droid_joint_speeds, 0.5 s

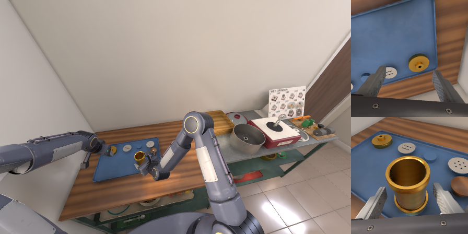R joints -18 63 13 116 11 -49 143, 488 103 72, 70 49 -52, 58 -82 0, 78. L joints 6 24 -1 105 -41 33 2, 522 301 167, 36 9 -93, 30 93 21, 78. Torso joints 510. Base. Camera 57 -17 755, 75 -17 -64, -21 -98 0

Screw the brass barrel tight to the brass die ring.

[0.07, 0.30, -0.03, -0.20, -0.18, -0.12, 0.04, 0.24, -0.49, 0.16, -0.34, -0.09, 0.51, 0.17, 1.92, 0.29, 0.002, 0.000, 0.000, 0.000]
